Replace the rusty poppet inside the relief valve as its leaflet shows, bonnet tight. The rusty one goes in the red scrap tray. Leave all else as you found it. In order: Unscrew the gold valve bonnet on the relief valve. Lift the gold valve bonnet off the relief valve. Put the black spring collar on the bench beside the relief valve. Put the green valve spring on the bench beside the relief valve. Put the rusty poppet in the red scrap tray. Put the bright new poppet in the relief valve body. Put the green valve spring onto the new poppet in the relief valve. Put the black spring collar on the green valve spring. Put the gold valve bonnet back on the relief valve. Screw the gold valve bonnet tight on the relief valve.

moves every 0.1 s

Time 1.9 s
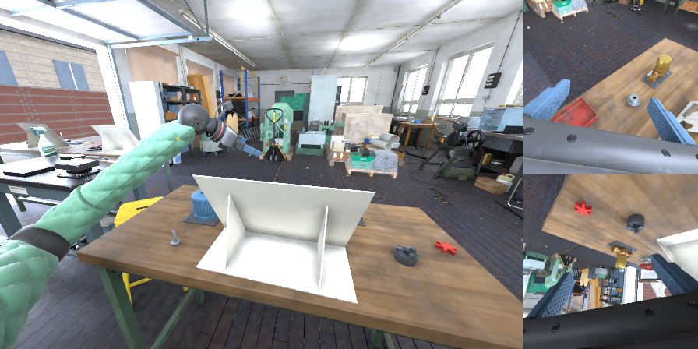C520 R640559335470563572422527443110e685622223 L494536422571548551547522414110e364582346 E504520

R499498499 L499499499
L499498499
R499495499e501495500 L498495499e503499502
R499491499e501491500 L498491499e502495501
R499488499e500488500 L499488499e502491501
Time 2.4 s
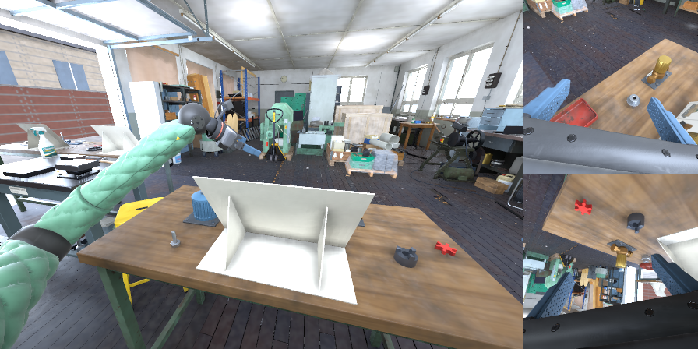C520 R640558335470563572422527443110e685622222 L494535422571548551547522414110e364582346 E504520

R499486499e500486500 L499486499e503489501
R499483498e501483500 L499483499e503487501
R499479499e502479500 L499480499e503483502
R499476499e502476501 L499477498e503480502
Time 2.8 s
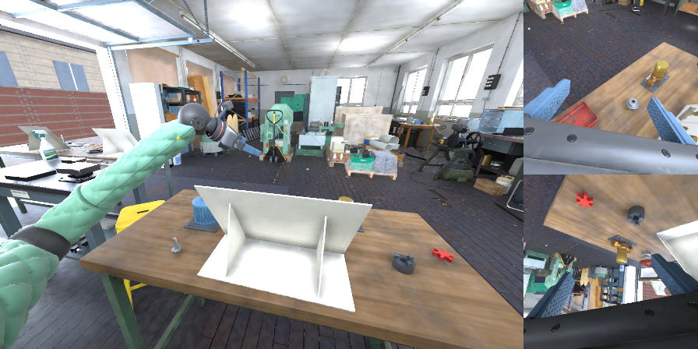C520 R641558335470563572422527443110e685622222 L494535422571548551547522414110e364581346 E504520

R498474499e502474501 L498474498e503480502
R498472499e503472501 L498472499e504478503
R499475499e502475501 L499475499e503479502
R499478499e501478500 L499478499e503481502
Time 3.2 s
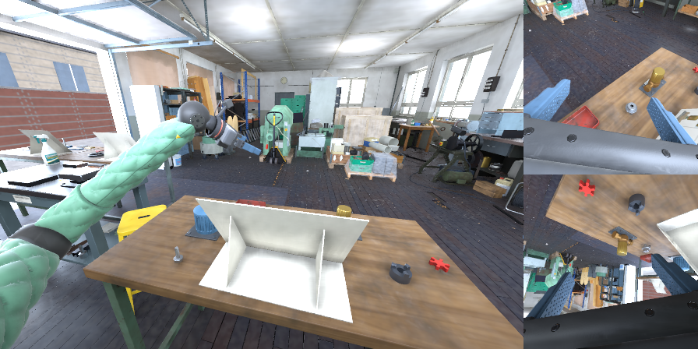C520 R640557335470563572422527443110e685621223 L494534422571548551547522414110e364581346 E504520

R499478499e501477500 L499478499e503481502
R499477498e501477500 L499477499e503481502
R499477498e501477500 L498478499e503481502
R499477499e501476500 L498477499e503481502
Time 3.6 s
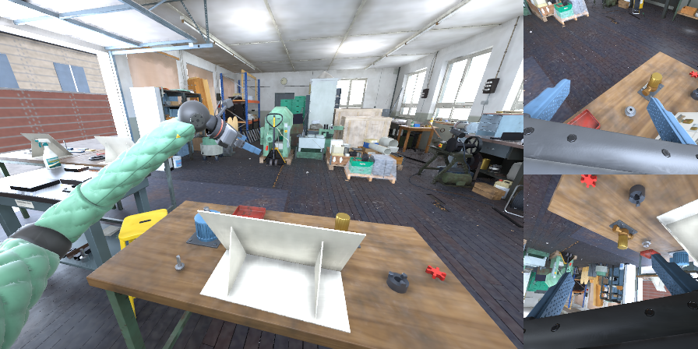C520 R640557335470563572422527443110e685621223 L494534422571548551547522414110e364581346 E504520

R499477499e501476500 L499477499e503481502
R498478499e501478500 L499478498e503481502
R498479499e500479500 L499480498e502482501
R499478499e501478500 L498479499e503481501
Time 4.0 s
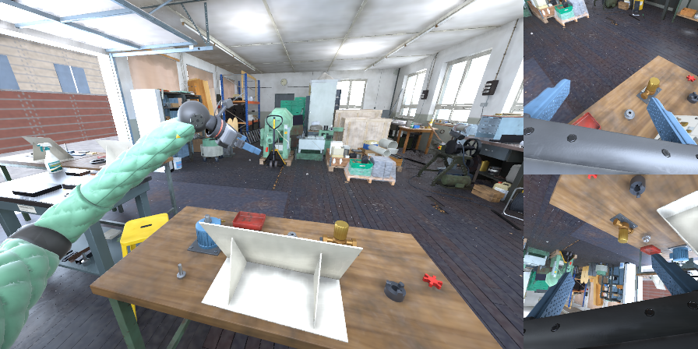C520 R640557335470563572422527443110e685621223 L494534422571548551547522414110e364581346 E504520

R499475499e502475500 L498476499e503480502
R499477498e501477500 L499477499e503481502
R499477498e501477500 L499477499e504480502
R499477499e501476500 L499477499e503480502
